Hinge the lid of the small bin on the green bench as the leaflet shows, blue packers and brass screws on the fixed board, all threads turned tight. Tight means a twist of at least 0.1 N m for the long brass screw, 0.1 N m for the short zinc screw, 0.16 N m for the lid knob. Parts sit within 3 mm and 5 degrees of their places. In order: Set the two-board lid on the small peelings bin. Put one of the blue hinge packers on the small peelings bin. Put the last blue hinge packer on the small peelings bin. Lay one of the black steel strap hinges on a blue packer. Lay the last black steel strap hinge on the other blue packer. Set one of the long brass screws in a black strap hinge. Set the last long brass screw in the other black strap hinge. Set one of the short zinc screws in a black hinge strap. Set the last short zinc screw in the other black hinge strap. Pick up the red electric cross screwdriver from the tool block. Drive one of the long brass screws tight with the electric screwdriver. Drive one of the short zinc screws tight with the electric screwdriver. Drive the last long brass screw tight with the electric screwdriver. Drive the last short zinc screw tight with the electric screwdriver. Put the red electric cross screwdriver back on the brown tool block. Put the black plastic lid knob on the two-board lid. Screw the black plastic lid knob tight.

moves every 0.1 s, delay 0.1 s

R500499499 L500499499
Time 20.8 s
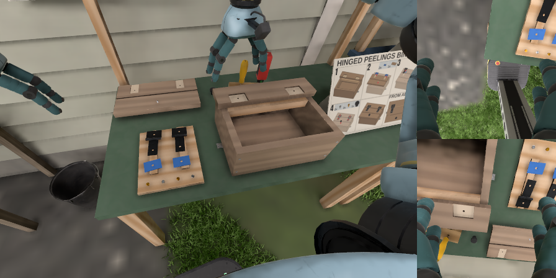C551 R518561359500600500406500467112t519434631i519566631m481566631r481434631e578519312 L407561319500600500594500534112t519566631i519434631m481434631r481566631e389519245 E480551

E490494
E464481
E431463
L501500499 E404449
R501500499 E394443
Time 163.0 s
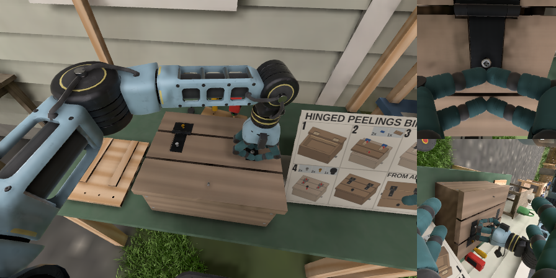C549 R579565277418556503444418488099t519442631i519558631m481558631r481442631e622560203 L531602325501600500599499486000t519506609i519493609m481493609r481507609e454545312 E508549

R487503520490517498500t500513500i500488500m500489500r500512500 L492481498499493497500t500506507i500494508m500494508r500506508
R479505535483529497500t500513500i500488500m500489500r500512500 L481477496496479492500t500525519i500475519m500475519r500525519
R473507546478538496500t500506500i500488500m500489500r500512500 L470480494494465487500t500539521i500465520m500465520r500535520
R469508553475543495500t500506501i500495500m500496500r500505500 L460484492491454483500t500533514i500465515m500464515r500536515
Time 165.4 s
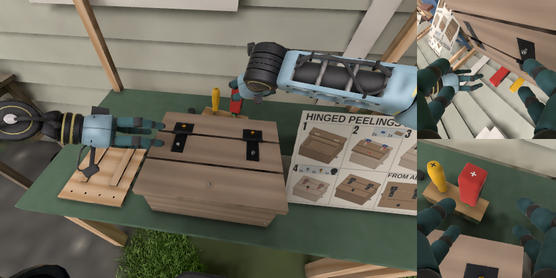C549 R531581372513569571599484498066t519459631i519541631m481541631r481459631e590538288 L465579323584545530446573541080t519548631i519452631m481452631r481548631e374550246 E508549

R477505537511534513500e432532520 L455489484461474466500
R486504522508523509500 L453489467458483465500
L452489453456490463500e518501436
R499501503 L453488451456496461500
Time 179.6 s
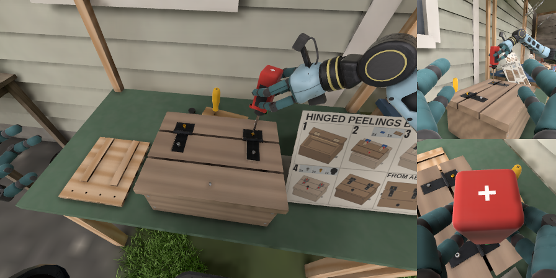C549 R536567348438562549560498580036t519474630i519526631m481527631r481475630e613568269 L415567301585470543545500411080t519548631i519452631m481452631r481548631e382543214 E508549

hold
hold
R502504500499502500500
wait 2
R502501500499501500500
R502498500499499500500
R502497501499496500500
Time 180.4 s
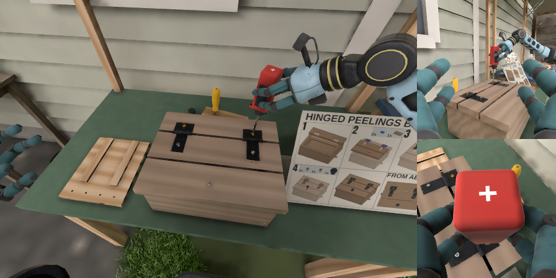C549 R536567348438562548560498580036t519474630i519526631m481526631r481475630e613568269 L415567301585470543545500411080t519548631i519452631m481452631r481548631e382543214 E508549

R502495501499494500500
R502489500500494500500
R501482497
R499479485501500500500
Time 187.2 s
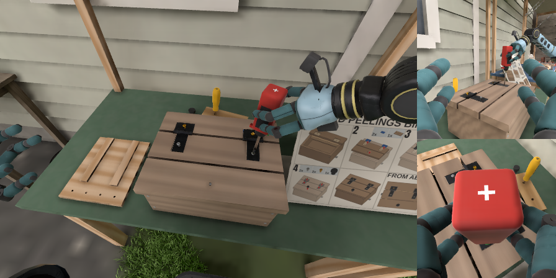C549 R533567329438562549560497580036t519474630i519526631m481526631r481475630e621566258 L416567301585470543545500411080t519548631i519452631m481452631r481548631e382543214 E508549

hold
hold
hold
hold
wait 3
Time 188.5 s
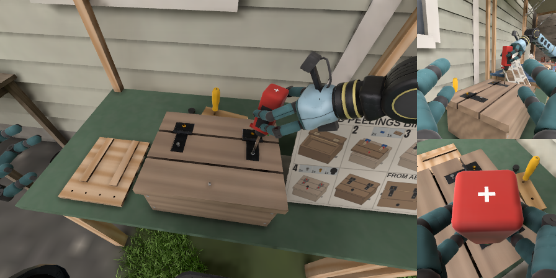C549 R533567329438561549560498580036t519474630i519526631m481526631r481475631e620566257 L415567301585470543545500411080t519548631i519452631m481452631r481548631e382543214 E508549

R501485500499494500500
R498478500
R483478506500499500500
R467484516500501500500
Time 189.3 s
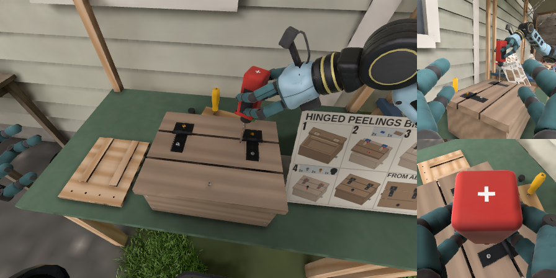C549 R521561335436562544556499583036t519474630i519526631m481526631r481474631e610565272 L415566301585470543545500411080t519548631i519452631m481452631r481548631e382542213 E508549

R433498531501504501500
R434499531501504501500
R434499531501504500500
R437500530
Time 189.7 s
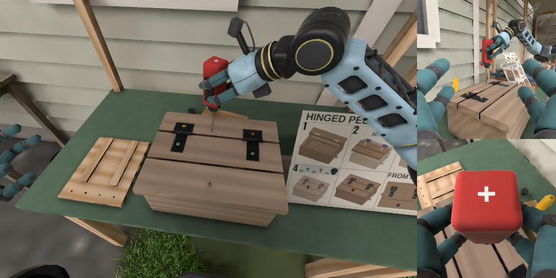C549 R501560345437562546559500581036t519474630i519526631m481526631r481474631e595562286 L415566300585470543545500411080t519548631i519452631m481452631r481548631e382542213 E508549

R448504524501503500500
R463507517
R479506509
hold
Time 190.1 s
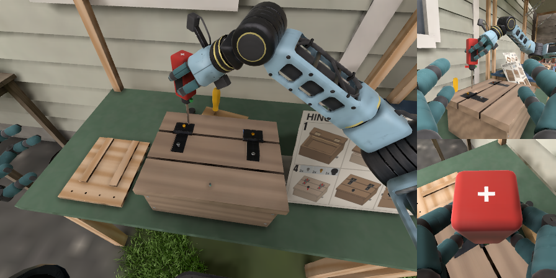C549 R484562354439563548561499579036t519474630i519526631m481526631r481474631e579559293 L416567300585470543545500411080t519548631i519452631m481452631r481548631e383542213 E508549

hold
hold
hold
R499502499
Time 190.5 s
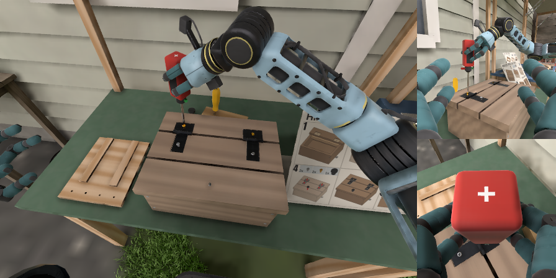C549 R482563355439562549562499579036t519474630i519526631m481526631r481474631e577560294 L416566300585470543545500411080t519548631i519452631m481452631r481548631e382542213 E508549

R499505499501500500500
R499507499
R500508499
R501508499
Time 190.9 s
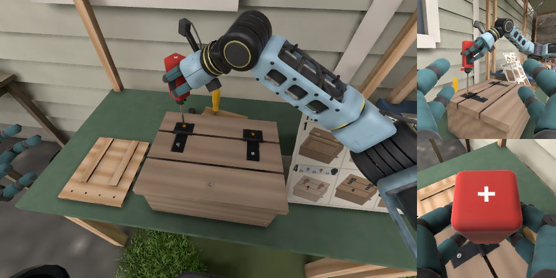C549 R481564355439562549562499579036t519474630i519526631m481526631r481474631e577560294 L416566300585470543545500411080t519548631i519452631m481452631r481548631e382542213 E508549

R501507499
R501506499
hold
hold
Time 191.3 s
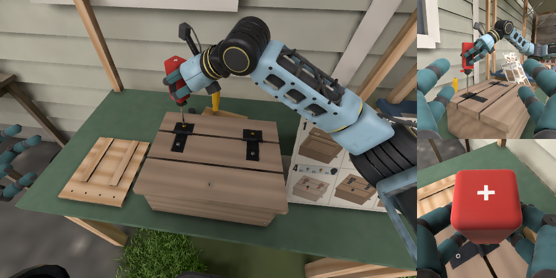C549 R481565356439561550562498579036t519474630i519526631m481526631r481474631e577561294 L416566301585470543545501411080t519548631i519452631m481452631r481548631e382542214 E508549

hold
R501506500
hold
hold
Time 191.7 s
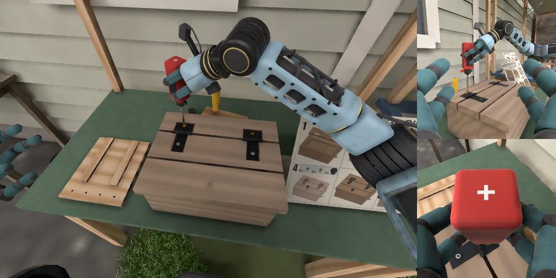C549 R481566356439561550562498579036t519474630i519526631m481526631r481474631e577562295 L415567301585470543545500411080t519548631i519452631m481452631r481548631e382543214 E508549

hold
hold
hold
R500506500
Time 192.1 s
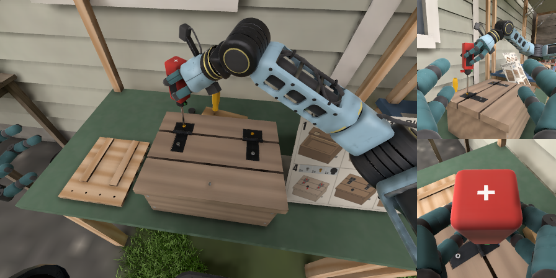C549 R481566356439561550562498579036t519474630i519526631m481526631r481474631e577562294 L415567301585470543545500411080t519548631i519452631m481452631r481548631e382543214 E508549

hold
hold
hold
hold
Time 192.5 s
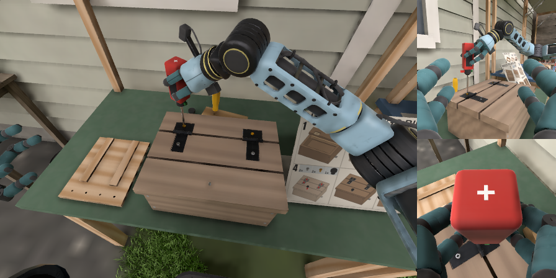C549 R481566356439561550562498579036t519474630i519526631m481526631r481474631e577562295 L415566301585470543545500411080t519548631i519452631m481452631r481548631e382543214 E508549

hold
hold
R501505500
hold
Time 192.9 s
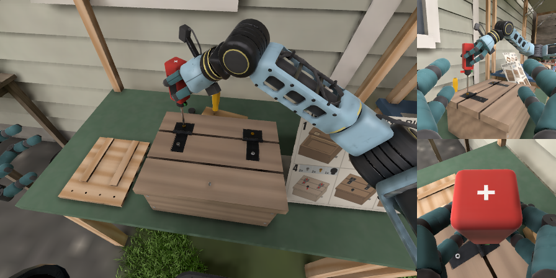C549 R481566356439561550562498579036t519474630i519526631m481526631r481474631e577562294 L415566301585470543545500411080t519548631i519452631m481452631r481548631e382543214 E508549

hold
hold
R500505500
hold
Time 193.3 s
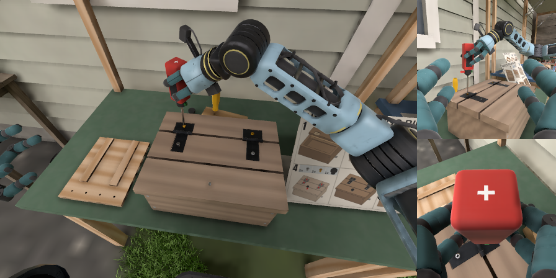C549 R481566356439561550562498579036t519474630i519526631m481526631r481474631e577562294 L415566301585470543545500411080t519548631i519452631m481452631r481548631e382543214 E508549

R500505500
hold
hold
hold
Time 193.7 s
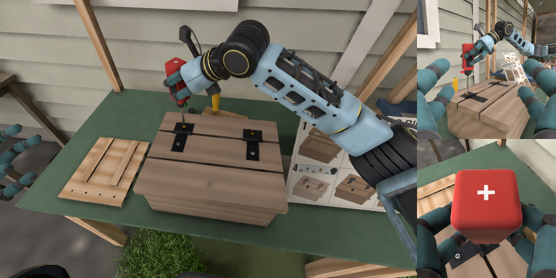C549 R481566356439561550562498579036t519474630i519526631m481526631r481474631e577562294 L415566301585470543545500411080t519548631i519452631m481452631r481548631e382543214 E508549

hold
R500505500
hold
hold
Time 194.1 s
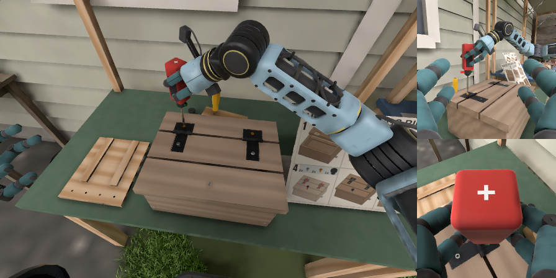C549 R481567356439561550562498579036t519474630i519526631m481526631r481474631e577562294 L415566301585470543545500411080t519548631i519452631m481452631r481548631e382543214 E508549

hold
hold
hold
R501505500
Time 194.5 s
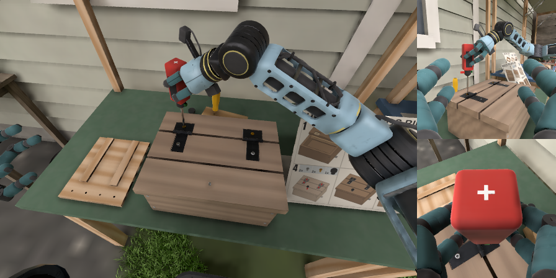C549 R481567356439561550562498579036t519474630i519526631m481526631r481474631e577562294 L415566301585470543545500411080t519548631i519452631m481452631r481548631e382543214 E508549

hold
hold
hold
hold
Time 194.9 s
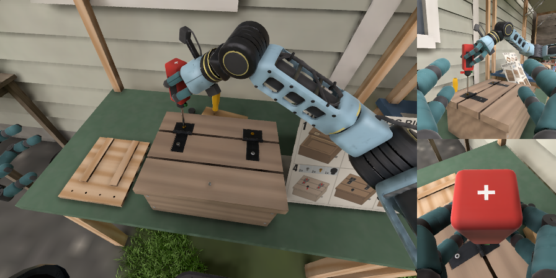C549 R481567356439561550562498579036t519474630i519526631m481526631r481474631e577562294 L415566301585470543545500411080t519548631i519452631m481452631r481548631e382543214 E508549

hold
hold
hold
Rt500521494i501466484m501465483r501534485
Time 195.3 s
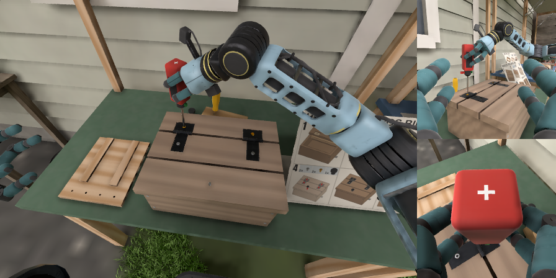C549 R481567356438561549561498579036t519474630i519526631m481526631r481475631e577562294 L416566301585470543545500411080t519548631i519452631m481452631r481548631e382543214 E508549

hold
hold
hold
hold
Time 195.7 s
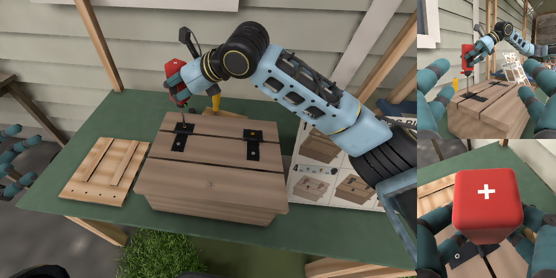C549 R481567356438561549560498580036t519474630i519526631m481527631r481475630e577562294 L416567301585470543545500411080t519548631i519452631m481452631r481548631e383543214 E508549

R502504500
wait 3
R502501500500501500500
R502499500500500500500
R502497501499497500500
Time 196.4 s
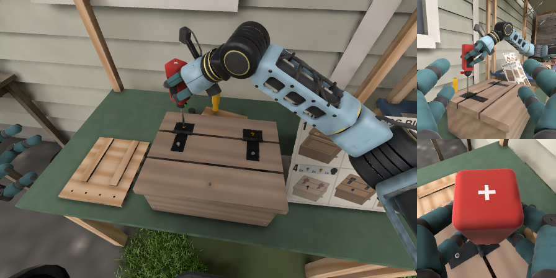C549 R481567356438561548560498580036t519474630i519526631m481526631r481475630e577562294 L416566301585470543545500411080t519548631i519452631m481452631r481548631e382542214 E508549

R502495501499494500500
R502489500e500492501
R501483497
R500478485501500501500
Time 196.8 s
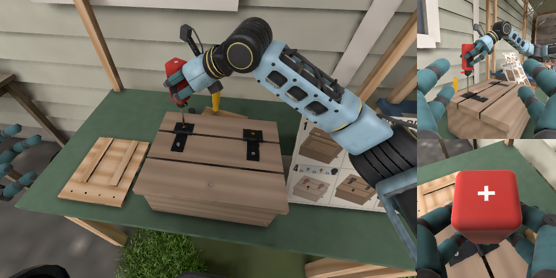C549 R481566356435562544556499583036t519474630i519526631m481526631r481474631e577562294 L416566300585470543545500411080t519548631i519452631m481452631r481548631e382542213 E508549

R497481471501503500500
R495487456501505500500
R493494447500507500500
R494502452500506500500
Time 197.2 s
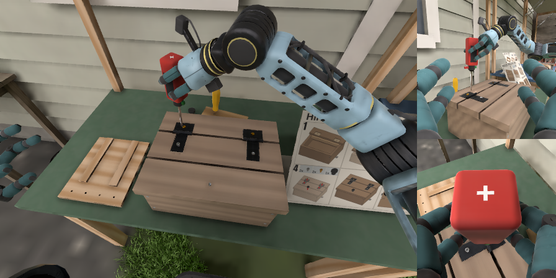C549 R480561348436561547558498581036t519474631i519526631m481526631r481474631e578559294 L416566300585470543545500411080t519548631i519452631m481452631r481548631e382542213 E508549

R495507462500505500500
R498508477
R499505487
hold
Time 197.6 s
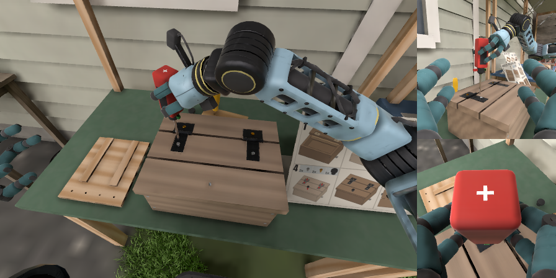C549 R478562337439561550562498578036t519474631i519526631m481526631r481474631e580560293 L416566300585470543545500411080t519548631i519452631m481452631r481548631e382542213 E508549

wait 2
R501499498
hold
R500502498499499501500
R500505498
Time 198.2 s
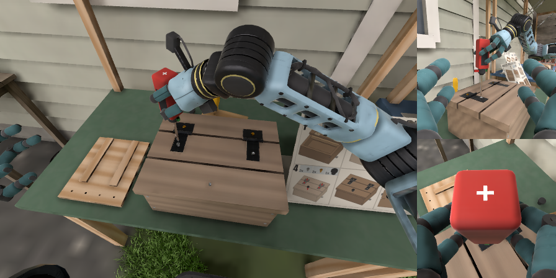C549 R478563336439562550562498578036t519474631i519526631m481526631r481474631e580560293 L416566300585470543545500411080t519548631i519452631m481452631r481548631e382542213 E508549

R500507498
R501508498e502501499
R501507498
R501506498
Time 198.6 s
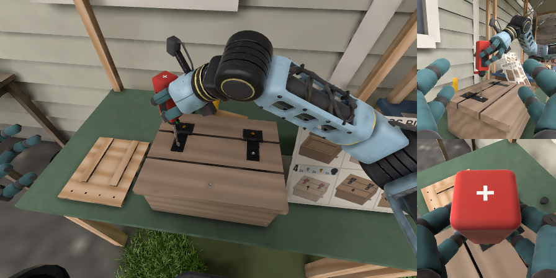C549 R478565336438562549562499579036t519474631i519526631m481526631r481474631e580562293 L416566300585470543545500411080t519548631i519452631m481452631r481548631e382542213 E508549

R501505498
R501505499
hold
hold
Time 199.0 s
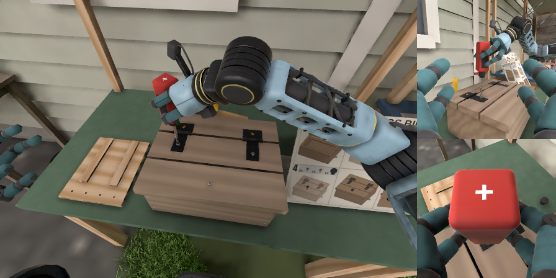C549 R478566336438561549561498579036t519474631i519525631m481526630r481474631e581562293 L415567301585470543545500411080t519548631i519452631m481452631r481548631e382543214 E508549

R501505500
hold
R500506500
hold
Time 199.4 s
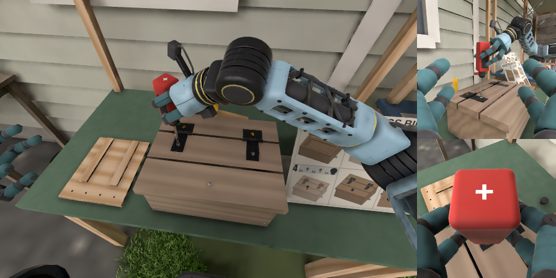C549 R478566336438561549561498579036t519474631i519525631m481526630r481474631e581562293 L415567301585470543545500411080t519548631i519452631m481452631r481548631e382543214 E508549

hold
hold
hold
hold
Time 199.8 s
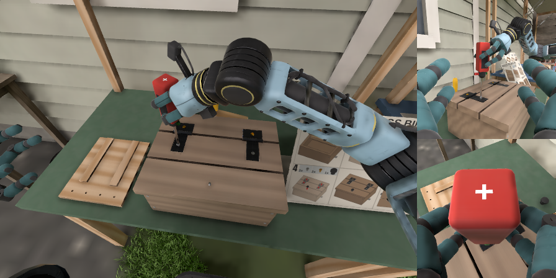C549 R478566336438561549561498579036t519474631i519525631m481526630r481474631e581562293 L415567301585470543545500411080t519548631i519452631m481452631r481548631e382543214 E508549

R501505500
hold
R501505500
hold
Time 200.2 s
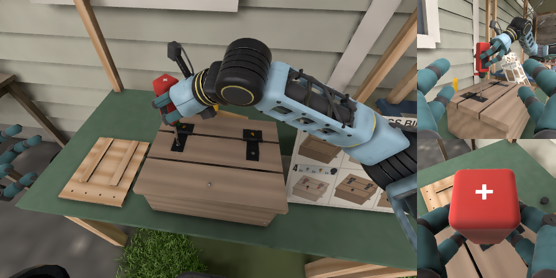C549 R478566336438561549561498579036t519474631i519525631m481526630r481474631e581562293 L415567301585470543545500411080t519548631i519452631m481452631r481548631e382543214 E508549

hold
hold
R500505500
hold
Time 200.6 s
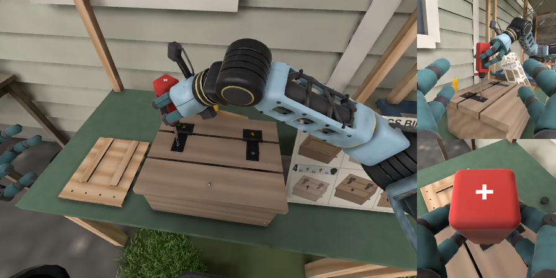C549 R478566336438561549561498579036t519474631i519525631m481526630r481474631e581562293 L415567301585470543545500411080t519548631i519452631m481452631r481548631e382543214 E508549

hold
hold
Rt500522493i501466484m501466484r501535484
hold
